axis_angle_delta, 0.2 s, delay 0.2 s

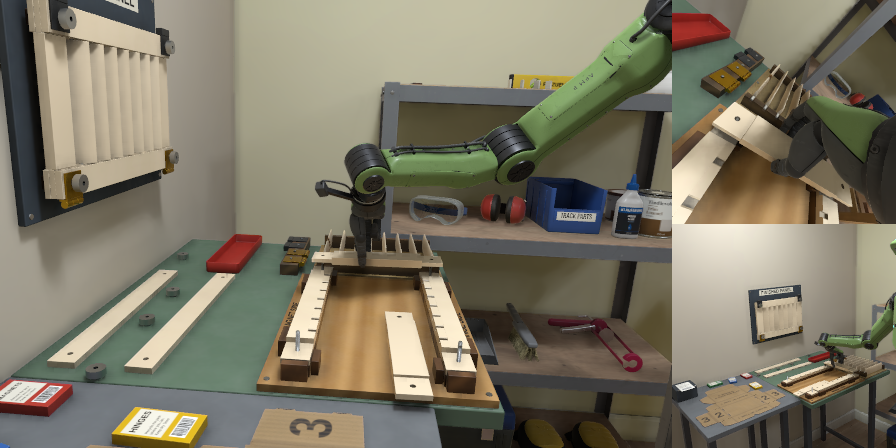R 389 -560 63, -7 1 -100, -67 -75 4, 42, tips 14 19 124, 23 75 125, 6 75 125, -10 42 56. Base. Camera 1033 204 364, -58 -78 -23, -80 59 4

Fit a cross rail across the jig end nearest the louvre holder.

position: 0.0 0.1 -1.3; rotation: 0.93 -0.35 -0.11 0.6; gripper: 2.7; thumb: 0.5 3.7 -1.2; index: -0.2 -2.0 -0.5; middle: 0.0 -1.9 -0.6; ring: 0.0 0.0 0.0
base: 0.0 0.0 0.0
